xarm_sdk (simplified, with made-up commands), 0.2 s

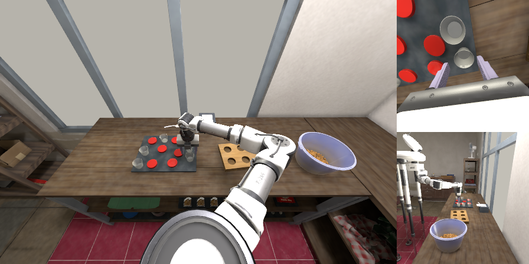R 701 46 844, 0 0 -100, -3 -100 0, 65. Base. Head -1 45. Camera 251 -1 1456, 70 -1 -71, -1 -100 0
arm.set_servo_cartesian([701.4, 45.8, 843.7, 179.9, 0.2, -1.5])
arm.set_gripper_position(499)
base.move(0.0, 0.0, 0.0)
head.move(-0.8, 45.2)

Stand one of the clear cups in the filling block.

arm.set_servo_cartesian([698.4, 43.8, 829.7, 179.9, 0.2, -1.5])
base.move(-0.2, 0.1, 0.0)
